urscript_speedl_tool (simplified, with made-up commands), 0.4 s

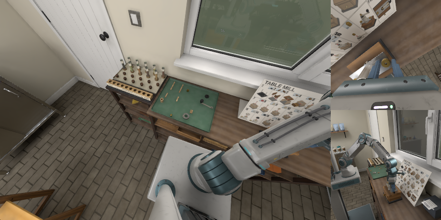R 770 626 150, 0 100 0, 57 0 -82, 33. Base. Camera 754, 0 87 50, 100 0 0

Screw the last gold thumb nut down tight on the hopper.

speedl(in_tool([0.000, 0.000, 0.000, 0.00, 0.00, -0.02]), a=5)
rq_move(180)
set_base([0.000, 0.000, 0.000])
